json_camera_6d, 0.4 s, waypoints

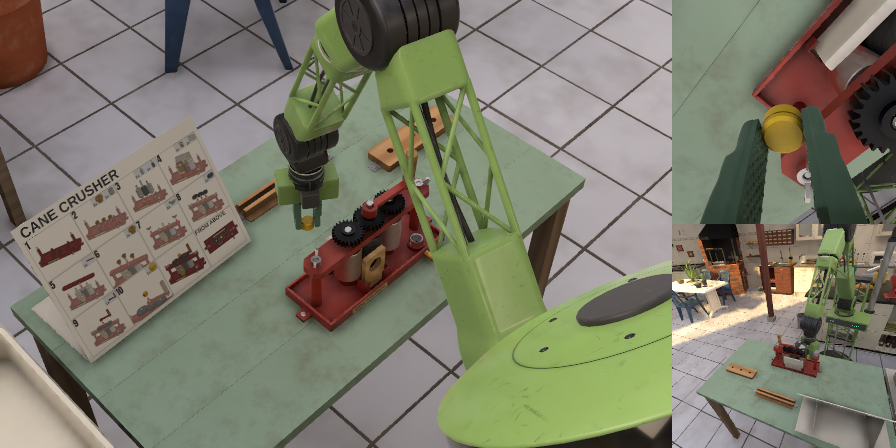R -55 2 1787, -1 67 74, 98 -14 14, 25. Base. Camera 1499, 1 -67 -74
{"arm": {"position": [-0.055, 0.002, 1.787], "rotation": [-0.198, -0.730, 0.655, 0.980, -0.138, 0.142], "gripper": 0.025}, "base": [0.000, 0.000, 0.000]}

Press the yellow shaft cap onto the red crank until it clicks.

{"arm": {"position": [0.030, -0.044, 1.773], "rotation": [-0.200, -0.728, 0.655, 0.980, -0.145, 0.139], "gripper": 0.014}, "base": [0.000, 0.000, 0.000]}
